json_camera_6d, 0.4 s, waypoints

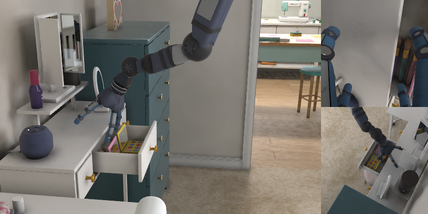R -228 62 1464, -51 79 33, 50 59 -64, 150, tips 0 -86 147, 86 0 147, 0 86 147, -86 0 147. Base. Camera 625, 0 -95 -31
{"arm": {"position": [-0.228, 0.062, 1.464], "rotation": [0.700, 0.159, 0.696, 0.500, 0.586, -0.638], "gripper": 0.150, "thumb": [0.000, -0.086, 0.147], "index": [0.086, 0.000, 0.147], "middle": [0.000, 0.086, 0.147], "ring": [-0.086, 0.000, 0.147]}, "base": [0.000, 0.000, 0.000]}

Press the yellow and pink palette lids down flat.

{"arm": {"position": [-0.200, 0.071, 1.463], "rotation": [0.672, 0.196, 0.714, 0.473, 0.628, -0.618], "gripper": 0.150, "thumb": [0.000, -0.086, 0.147], "index": [0.086, 0.000, 0.147], "middle": [0.000, 0.086, 0.147], "ring": [-0.086, 0.000, 0.147]}, "base": [0.000, 0.000, 0.000]}
